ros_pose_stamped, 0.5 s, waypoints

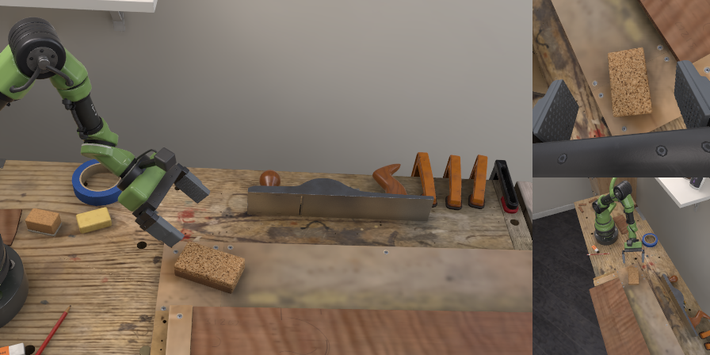R 304 -206 1052, 36 -73 -59, -90 -44 -1, 94. Camera -149 -812 1868, 52 49 -70, 72 -70 4
pose: {position: {x: 0.3039, y: -0.2064, z: 1.0520}, orientation: {x: 0.754, y: -0.474, z: 0.388, w: 0.237}}
gripper: {position: 0.0940}

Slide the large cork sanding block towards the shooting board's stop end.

finished: true
